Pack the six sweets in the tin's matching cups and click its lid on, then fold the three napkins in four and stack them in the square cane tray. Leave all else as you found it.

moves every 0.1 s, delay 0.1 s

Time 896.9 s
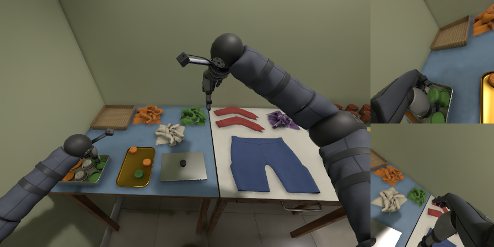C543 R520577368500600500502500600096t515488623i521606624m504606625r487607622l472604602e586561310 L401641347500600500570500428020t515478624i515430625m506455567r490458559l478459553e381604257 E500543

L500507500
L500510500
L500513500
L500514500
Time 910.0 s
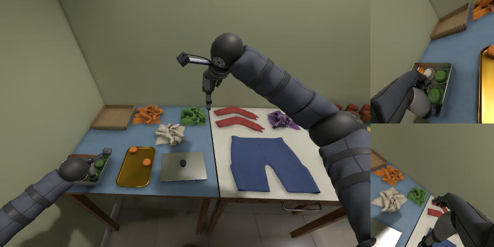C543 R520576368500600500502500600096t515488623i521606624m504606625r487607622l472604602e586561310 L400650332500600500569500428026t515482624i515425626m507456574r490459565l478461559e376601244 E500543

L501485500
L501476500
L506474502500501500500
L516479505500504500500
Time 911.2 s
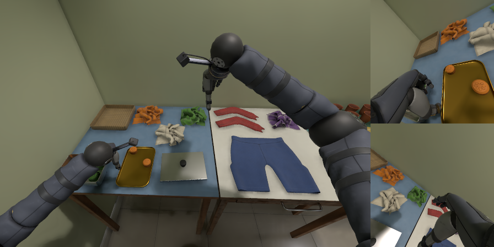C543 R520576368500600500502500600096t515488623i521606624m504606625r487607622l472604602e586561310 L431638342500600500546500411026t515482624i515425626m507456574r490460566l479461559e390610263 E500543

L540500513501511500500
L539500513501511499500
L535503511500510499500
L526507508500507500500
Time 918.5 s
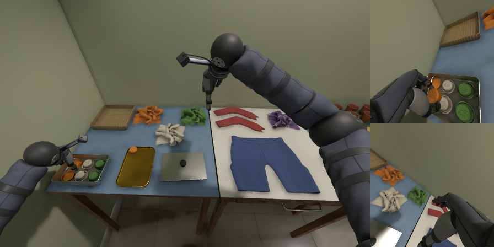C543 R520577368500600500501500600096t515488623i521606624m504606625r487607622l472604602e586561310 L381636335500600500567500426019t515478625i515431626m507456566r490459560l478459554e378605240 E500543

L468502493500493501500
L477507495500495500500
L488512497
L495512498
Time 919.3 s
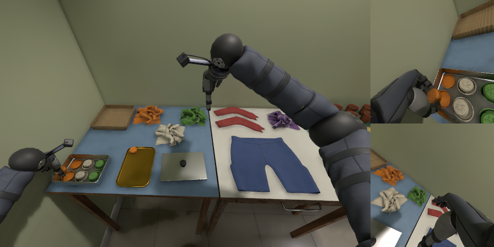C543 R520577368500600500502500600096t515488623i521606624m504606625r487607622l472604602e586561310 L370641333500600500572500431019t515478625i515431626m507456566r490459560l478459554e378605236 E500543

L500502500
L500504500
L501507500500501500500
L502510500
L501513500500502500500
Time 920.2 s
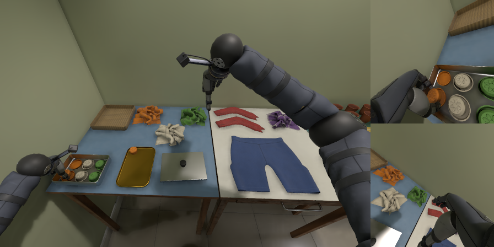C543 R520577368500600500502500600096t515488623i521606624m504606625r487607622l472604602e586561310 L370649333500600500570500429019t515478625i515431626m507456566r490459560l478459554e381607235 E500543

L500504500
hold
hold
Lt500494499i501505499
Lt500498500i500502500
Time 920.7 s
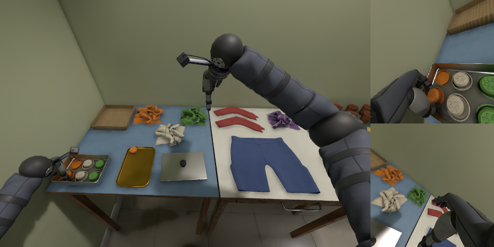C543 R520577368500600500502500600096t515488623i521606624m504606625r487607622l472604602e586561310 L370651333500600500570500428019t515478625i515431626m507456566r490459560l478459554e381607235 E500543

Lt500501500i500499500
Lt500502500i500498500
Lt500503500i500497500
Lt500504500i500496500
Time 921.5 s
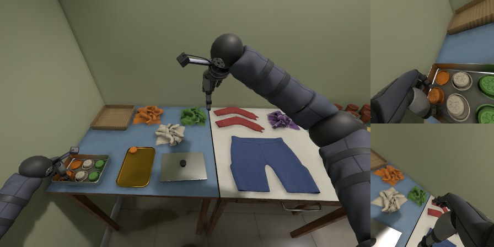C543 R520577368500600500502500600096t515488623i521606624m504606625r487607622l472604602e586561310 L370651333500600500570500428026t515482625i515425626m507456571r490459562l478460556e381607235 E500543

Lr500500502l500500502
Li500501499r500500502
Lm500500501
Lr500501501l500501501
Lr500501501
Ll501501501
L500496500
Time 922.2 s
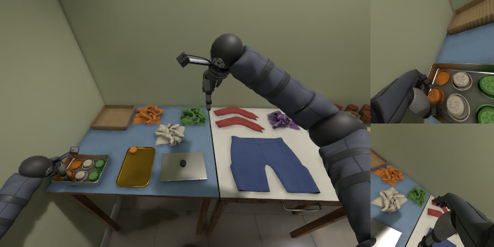C543 R520577368500600500502500600096t515488623i521606624m504606625r487607622l472604602e586561310 L370651333500600500570500428025t515482625i515426625m506457574r490460566l478460559e381607235 E500543

L501490500
L501480500
L502473501e491490504
L508476505500503500500
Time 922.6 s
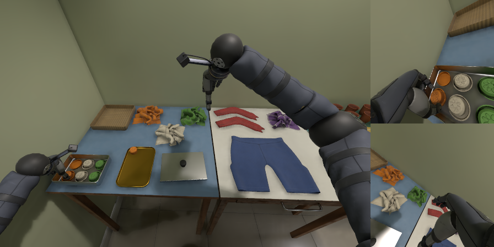C543 R520577368500600500502500600096t515488623i521606624m504606625r487607622l472604602e586561310 L371644333500600500570500428025t515482625i515426625m506457574r490460566l479461560e378605236 E500543

L515483508500507500500
L517491509500510500500
L517497509500513500500
L520500510500515500500
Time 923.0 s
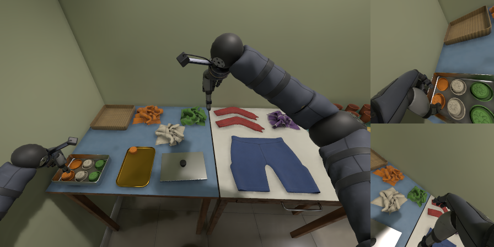C543 R520576368500600500502500600096t515488623i521606624m504606625r487607622l472604602e586561310 L377638337500600500561500420025t515482625i515426625m506457574r490460566l479461560e377603238 E500543

L523500512500516500500
L524500513500516500500
L524500513500515499500
L524500513500515499500
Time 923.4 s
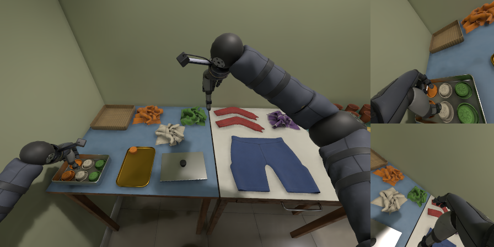C543 R520576368500600500502500600096t515488623i521606624m504606625r487607622l472604602e586561310 L387638342499600500540500408025t515482625i515426625m506457574r490460566l479461560e377602243 E500543

L524501512501515500500
L524501512501515500500
L525500512500515500500
L525500513500515500500
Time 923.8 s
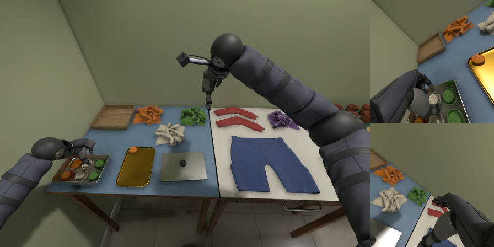C543 R520576368500600500502500600096t515488623i521606624m504606625r487607622l472604602e586561310 L398638348500600500517500402025t515482625i515426625m506457574r490460566l479461560e378603249 E500543

L524500513500515499500
L524500513500515499500
L524500513500515500500
L524500512501515500500
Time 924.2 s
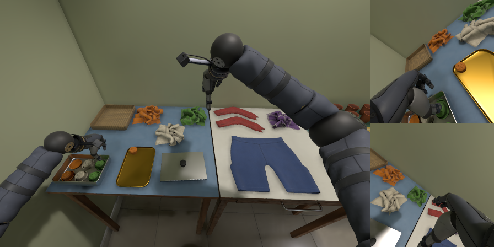C543 R520576368500600500502500600096t515488623i521606624m504606625r487607622l472604602e586561310 L409638353500600500494500400025t515482625i515426625m506457574r490460566l479461560e381604256 E500543

L524500512501515500500
L524500513500515500500
L524500513500515499500
L524501513500515499500
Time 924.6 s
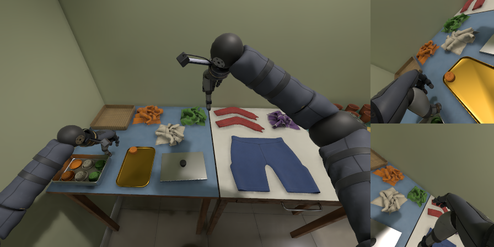C543 R520576368500600500502500600096t515488623i521606624m504606625r487607622l472604602e586561310 L420638359500600500471500404025t515482625i515426625m506457574r490460566l479461560e385605264 E500543

L524501512500515500500
L524500512500515500500
L523500512500514500500
L518504510500511500500
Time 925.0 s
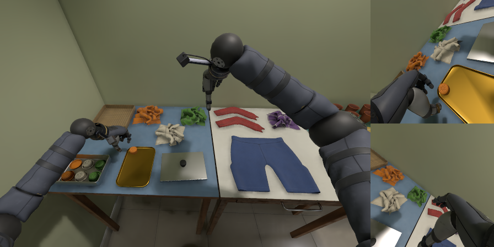C543 R520576368500600500502500600096t515488623i521606624m504606625r487607622l472604602e586561310 L430639365500600500449500414025t515482625i515426625m506457574r490460566l479461560e391605273 E500543

L512508506501507500500
L505510502501504499500
L501510500
hold
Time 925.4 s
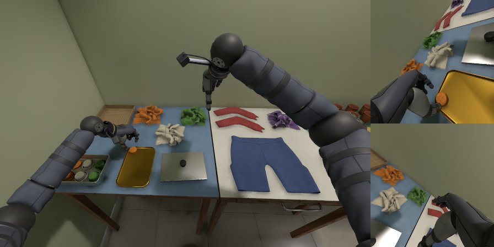C543 R520576368500600500501500600096t515488623i521606624m504606625r487607622l472604602e586561310 L435643367500600500441500419025t515482625i515426625m506457574r490460566l479461560e393606275 E500543

L500501500
hold
hold
L500503500t500505499i500494500
L500507500
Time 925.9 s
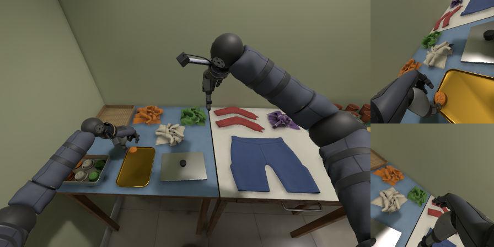C543 R520576368500600500502500600096t515488623i521606624m504606625r487607622l472604602e586561310 L435643367500600500441500419025t515482625i515426625m506457574r490460566l479461560e393606275 E500543

L500511500
L500513500t500502500
L500513499
L500511499
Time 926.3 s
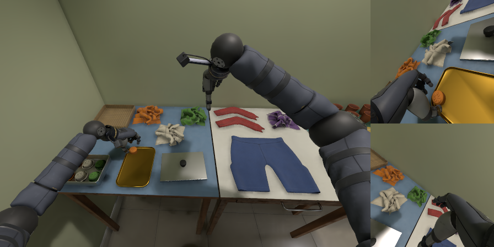C543 R520576368500600500502500600096t515488623i521606624m504606625r487607622l472604602e586561310 L435649367500600500441500419033t515487624i515420625m506457574r490460566l479461560e394608274 E500543

L500508500
L500505500
hold
hold
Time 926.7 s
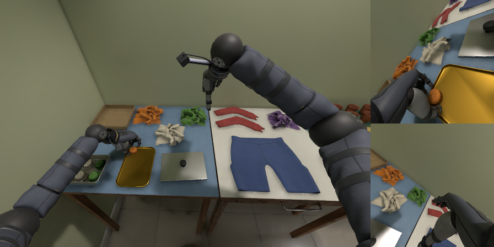C543 R520576368500600500502500600096t515488623i521606624m504606625r487607622l472604602e586561310 L435652367500600500441501419034t515487624i515420625m506457574r490460566l479461560e395608273 E500543

Lt500495500i500504500
Lt500494500i500505500
hold
L500501500t500496500i500505500
Lt500497500
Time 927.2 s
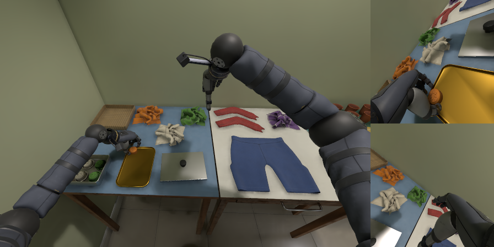C543 R520576368500600500502500600096t515488623i521606624m504606625r487607622l472604602e586561310 L435651367501600501441501419027t515482624i515422625m506457574r490460566l479461560e395608273 E500543

Lt500497500
Lt500497500i501505500
Lt500496500
Li501500500
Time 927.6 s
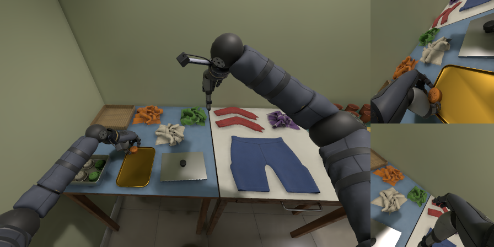C543 R520576368500600500502500600096t515488623i521606624m504606625r487607622l472604602e586561310 L435651367501600501441501419023t515478624i515424625m506457574r490460566l479461560e395608274 E500543

Lt499496500
Lt500496500
hold
Lt500501500
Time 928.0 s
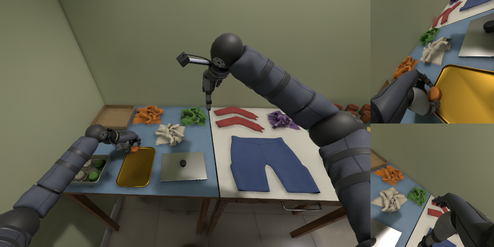C543 R520576368500600500502500600096t515488623i521606624m504606625r487607622l472604602e586561310 L435651367501600501441501419019t515474624i515423625m506457574r490460566l479461560e395608274 E500543

Lt500497499i500505500m500500499r500500499l500500499
Lt500496499i500506500m500500497r500500497l500500497
hold
Lt500496499m500500497r500500497
Lt500496499i501506499m500500497r500500497l500500498
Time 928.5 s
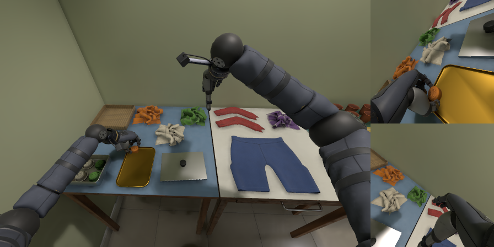C543 R520576368500600500502500600096t515488623i521606624m504606625r487607622l472604602e586561310 L435651367501600501441501419018t515473624i515424625m506456571r490460563l479461557e395608274 E500543

Lm500500497l500499498
Lm500500497r500499498l500499498
Lr500499498l500499498
Lm500499498
hold
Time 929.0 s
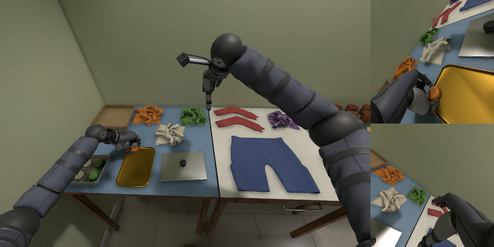C543 R520576368500600500502500600096t515488623i521606624m504606625r487607622l472604602e586561310 L435651367501600501441501419018t516473624i515424625m506456566r490459559l478459554e395608274 E500543

hold
L500497499
L500492499
L500482500
L499474500
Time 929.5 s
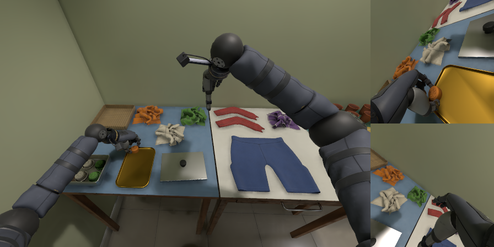C543 R520576368500600500502500600096t515488623i521606624m504606625r487607622l472604602e586561310 L435649367500600500441500419018t515473624i515425625m506455566r491459559l478459554e394607274 E500543

L494470498
L488471496499499500500i500502500r499499500
L487480496499494500500m500501501l501500501
L487491496500489500500
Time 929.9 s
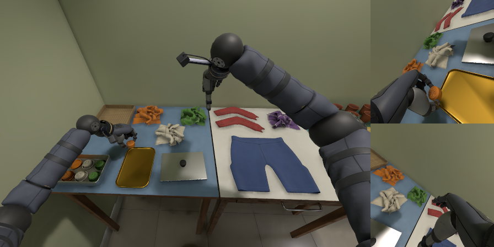C543 R520576368500600500501500600096t515488623i521606624m504606625r487607622l472604602e586561310 L431637366500600500443500418018t515473624i515425625m506455566r490459559l478459554e390603274 E500543

L486498495500487500500t500497500i500503500r500500501
L483500495500486500500
L480500493500485500500
L478500492500485500500
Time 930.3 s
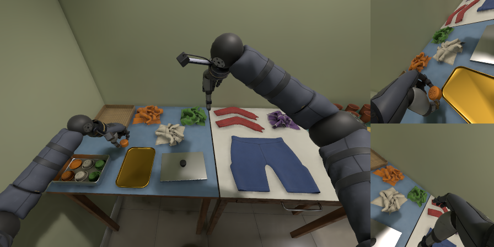C543 R520576368500600500501500600096t515488623i521606624m504606625r487607622l472604602e586561310 L424636364500600500461500408017t515473624i515425625m506456567r490459560l479459555e386604268 E500543

L477500492500485501500
L477500492500485501500
L477500492500485500500
L477500492500485500500t501496499i501504499m500500501
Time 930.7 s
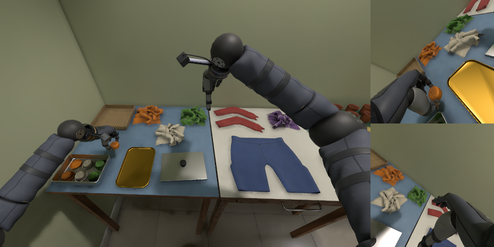C543 R520576368500600500501500600096t515488623i521606624m504606625r487607622l472604602e586561310 L414636360500600500483500401017t515473624i515425625m506456567r490459560l479459555e383603262 E500543

L477500492500485500500
L476500493499485500500
L477500493499485500500
L477500492500485500500
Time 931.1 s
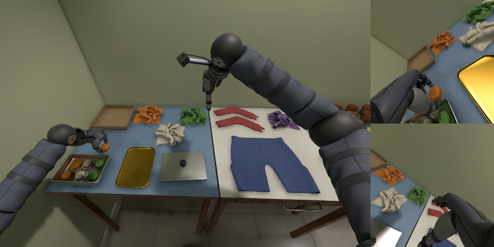C543 R520576368500600500501500600096t515488623i521606624m504606625r487607622l472604602e586561310 L403636357500600500507500400017t516473624i515425625m506456568r490459560l479459555e380602257 E500543

L477499492500485501500
L477500492500485501500
L477500492500485500500
L476500492500485500500
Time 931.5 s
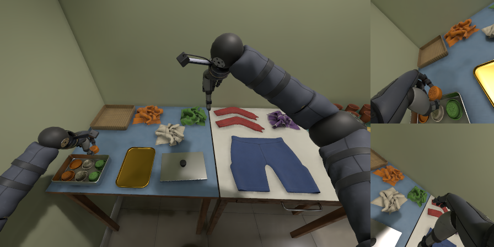C543 R520576368500600500501500600096t515488623i521606624m504606625r487607622l472604602e586561310 L393636353500600500530500405017t516473624i515425625m506456568r490459560l479459555e379602253 E500543

L476500492500485500500
L477500492500485500500
L477500492499485501500
L477500493499485501500
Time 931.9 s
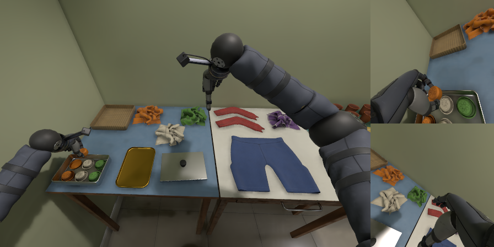C543 R520576368500600500502500600096t515488623i521606624m504606625r487607622l472604602e586561310 L382636350500600500551500414017t516473624i515425625m506456568r490459560l479459555e378602251 E500543

L480500494500485500500
L484501494500486500500
L488506495500491500500
L491512497
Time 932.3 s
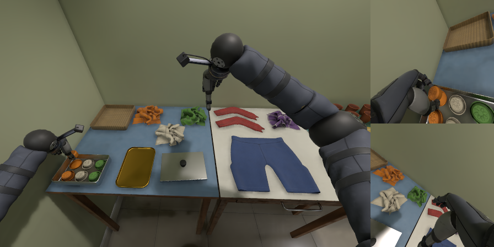C543 R520576368500600500502500600096t515488623i521606624m504606625r487607622l472604602e586561310 L374636347500600500569500427017t516473624i515425625m506456568r490459560l479459555e379603250 E500543

L495512499
L498508499500500501500
L500504500
hold
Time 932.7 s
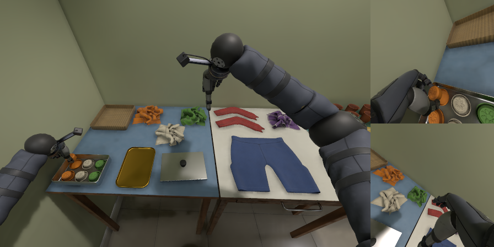C543 R520576368500600500502500600096t515488623i521606624m504606625r487607622l472604602e586561310 L372641347500600500569500428017t516473624i515425625m506456568r490459560l479459555e380604249 E500543

L501500500
hold
hold
L500501500
L500503500
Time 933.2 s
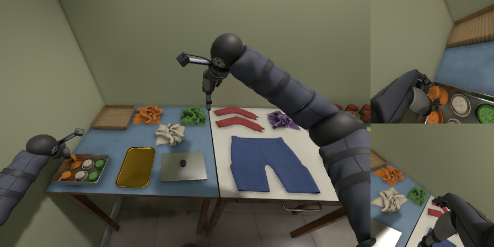C543 R520576368500600500502500600096t515488623i521606624m504606625r487607622l472604602e586561310 L372641347500600500569500428017t516473624i515425625m506456568r490459560l479459555e380604249 E500543

L500507500
L500510500
L500512500
L500514499
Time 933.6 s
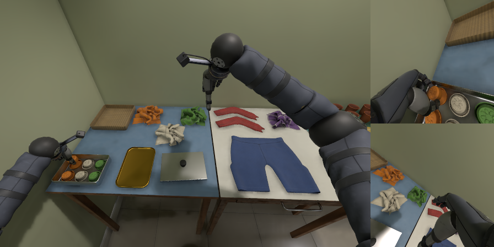C543 R520576368500600500501500600096t515488623i521606624m504606625r487607622l472604602e586561310 L372645347500600500569500428017t516473624i515425625m506456568r490459560l479459555e381606249 E500543

L500512499
L500509500
L500506500e499499500
L500504500
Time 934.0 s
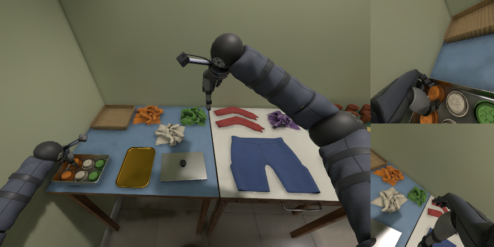C543 R520576368500600500502500600096t515488623i521606624m504606625r487607622l472604602e586561310 L372650347500600500569500428017t516473624i515425625m506456568r490459560l479459555e381607248 E500543

L500501500
hold
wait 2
Lt501497499i500503500
Lt500499500i500501500
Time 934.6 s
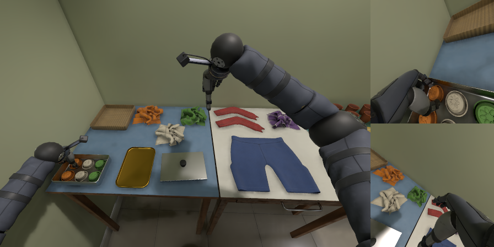C543 R520576368500600500502500600096t515488623i521606624m504606625r487607622l472604602e586561310 L372650347500600500569500428017t516473624i515425625m506456568r490459560l479459555e381607248 E500543

Lt500501500i500499500
Lt500502500i500498500
Lt500503500i500497500
Lt500504500i500496500
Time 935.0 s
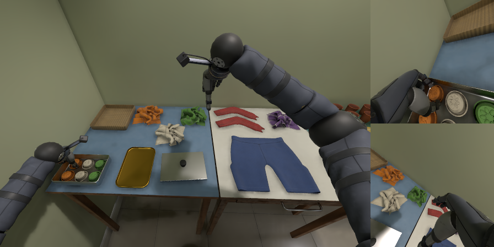C543 R520576368500600500502500600096t515488623i521606624m504606625r487607622l472604602e586561310 L372650347500600500569500428020t516475624i515423625m506456568r490459560l479459555e381607248 E500543

Lt500508500i500498500m500500503r500500502l500500502
Lt499507500i500501500m500500504
Lm500500505r500500503
Ll500500502
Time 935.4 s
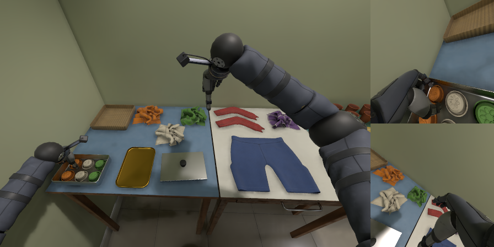C543 R520576368500600500501500600096t515488623i521606624m504606625r487607622l472604602e586561310 L372650347500600500569500428028t515482624i515422625m506457572r490459562l479459556e381607248 E500543

Lt500501500m500500502r500500502
Lt500501500m500500501r500500502
Ll500501501
Lr500501501
L500498500r500501501
L500494500l501501501
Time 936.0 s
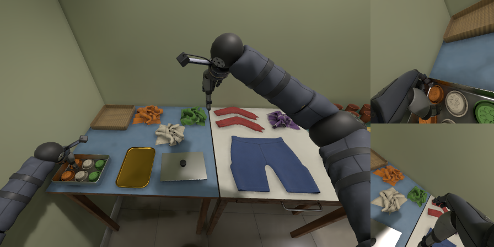C543 R520576368500600500502500600096t515488623i521606624m504606625r487607622l472604602e586561310 L372650347500600500569500428029t515483624i515422625m506457574r490459565l478460559e381606248 E500543

L500489500
L500485500
L500481500
L500479500
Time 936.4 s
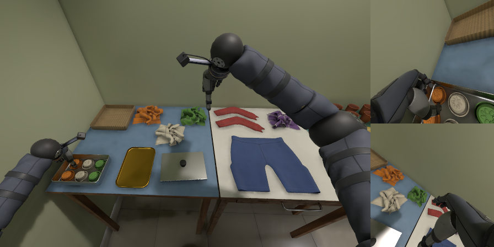C543 R520576368500600500502500600096t515488623i521606624m504606625r487607622l472604602e586561310 L372644347500600500569501428029t515483624i515422625m506457574r490460566l479461559e380605249 E500543

L500482499
L500485500
L500490500
L500494500
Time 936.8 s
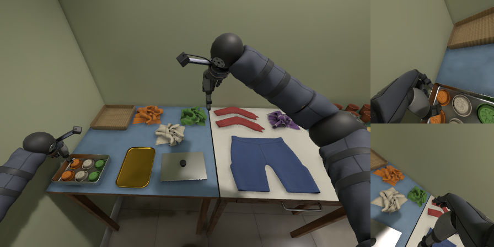C543 R520576368500600500502500600096t515488623i521606624m504606625r487607622l472604602e586561310 L372637347500600500569500428029t515483624i515422625m506457574r490460566l479461559e378603249 E500543

L500497500
hold
hold
hold
L505500500
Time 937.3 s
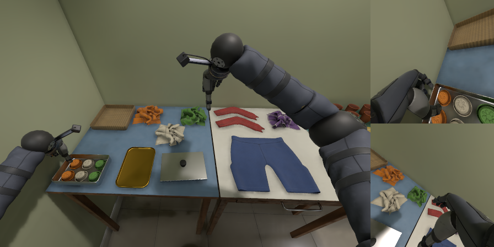C543 R520576368500600500502500600096t515488623i521606624m504606625r487607622l472604602e586561310 L372636347500600500569500428029t515483624i515422625m506457574r490460566l479461559e378602250 E500543

L511500500500501500500
L521501500500503500500
L530501499500504500500
L538500499500505500500
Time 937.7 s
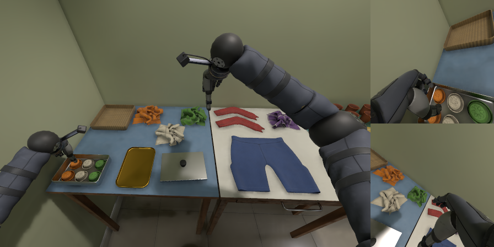C543 R520576368500600500502500600096t515488623i521606624m504606625r487607622l472604602e586561310 L381637347500600500567500426029t515483624i515422625m506457574r490460566l479461559e380605250 E500543

L542500500500506499500
L543501500500506500500
L544501500500506500500e510508509
L544501500500507500500
